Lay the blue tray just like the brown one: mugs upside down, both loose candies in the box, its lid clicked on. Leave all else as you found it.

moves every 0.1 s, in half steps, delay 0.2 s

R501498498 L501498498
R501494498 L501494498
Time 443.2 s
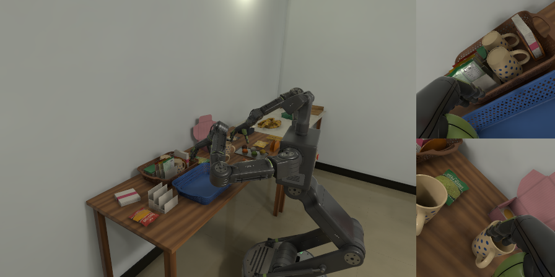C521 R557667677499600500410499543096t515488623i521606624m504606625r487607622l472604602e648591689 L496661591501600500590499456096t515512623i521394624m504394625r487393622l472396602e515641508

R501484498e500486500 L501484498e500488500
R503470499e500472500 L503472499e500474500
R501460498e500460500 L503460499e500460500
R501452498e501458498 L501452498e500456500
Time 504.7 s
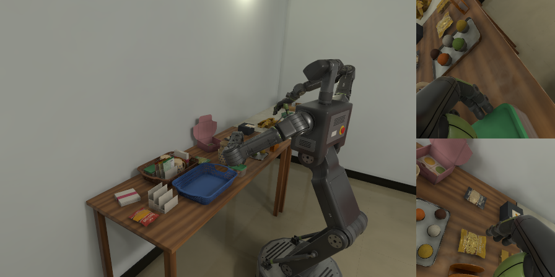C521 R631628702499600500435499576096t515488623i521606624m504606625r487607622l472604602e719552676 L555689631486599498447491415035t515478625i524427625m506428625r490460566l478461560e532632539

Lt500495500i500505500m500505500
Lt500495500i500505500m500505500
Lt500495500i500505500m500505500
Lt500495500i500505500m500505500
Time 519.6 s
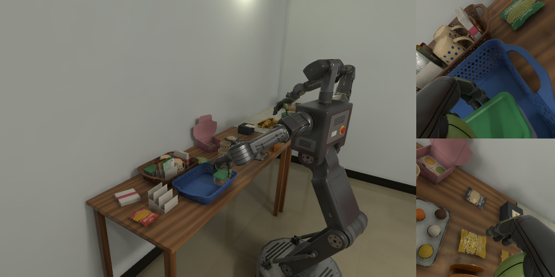C521 R631628702499600500435499576096t515488623i521606624m504606625r487607622l472604602e719552676 L524689595497600497583501444072t515499624i524413625m506412625r490457556l478458551e536616509

L501518498
L501510498
hold
hold
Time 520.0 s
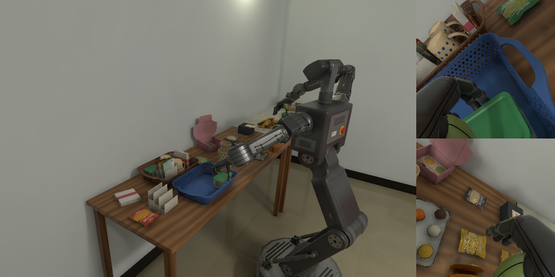C521 R631628702499600500435499576096t515488623i521606624m504606625r487607622l472604602e719552676 L524694595497600497583501444072t515499624i524413625m506412625r490457556l478458551e536618510

hold
L502502501
L502506501
hold
L501504498t501491501m501503501
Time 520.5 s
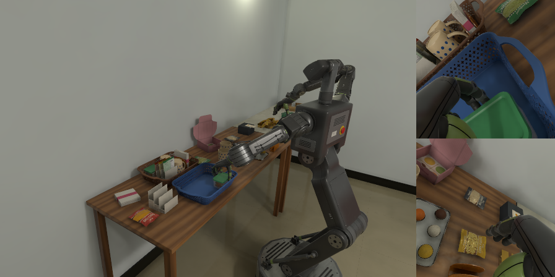C521 R631628702499600500435499576096t515488623i521606624m504606625r487607622l472604602e719552676 L524694595497600497583501444072t515500624i524413625m505413625r490457556l478458551e536619511

hold
hold
Lt501494501i499503500m500502500
Lt500498500i500501500m500500499
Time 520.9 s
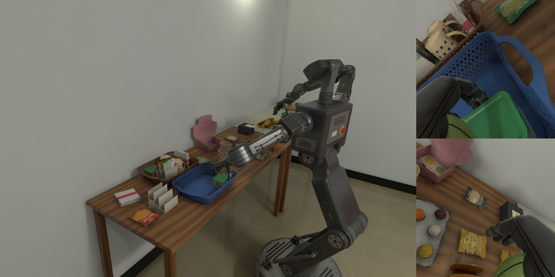C521 R631628702499600500435499576096t515488623i521606624m504606625r487607622l472604602e719552676 L524695595497600497583501444071t515499624i524413625m506413626r490457556l478458551e536619511

Lt500501500i500499500m500499500
Lt500504500i500497500m500496500
Lt500505500i500495500m500495500
hold
Li500495500m500496500r500501501l500500501
hold
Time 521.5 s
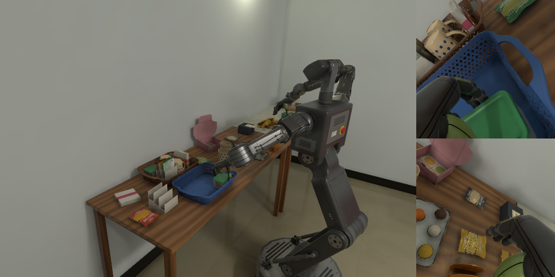C521 R631628702499600500435499576096t515488623i521606624m504606625r487607622l472604602e719552676 L524695595497600497583501444077t515502624i524411625m506410625r490457556l478458551e536619511

hold
hold
L503480499
L503462499
L501444498t500498500i500499500r500500502l501501502
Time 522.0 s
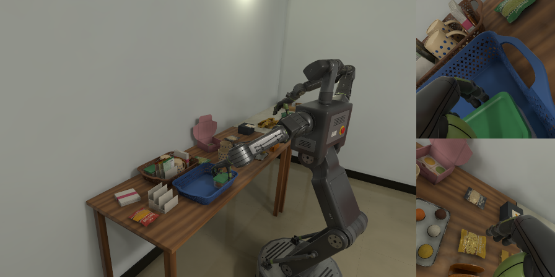C521 R631628702499600500435499576096t515488623i521606624m504606625r487607622l472604602e719552676 L524695595497600497583501444083t515504624i524406625m506406625r490458557l478458552e536619511

L503434499500502500500t500493500i500506500m500506500r500502509l501502508
L510422506500510500500t500487500i500512500m500512500
L519420517500522500500t500488500i500512500m500512500
L531436530500538500500t500488500i500505500m500506500
